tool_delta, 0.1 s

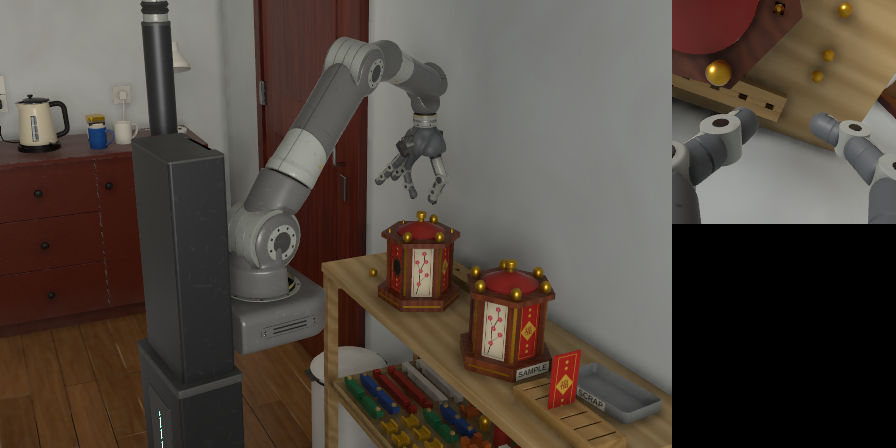R 221 593 1949, 1 100 0, -69 0 73, 40, tips 0 -33 176, 30 125 157, 0 31 178, -30 125 157. Base. Camera 826, 0 33 94, 100 0 0

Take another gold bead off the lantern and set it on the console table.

R517460500500501480500t500499500i500499500m500500500r500499500 B500500500
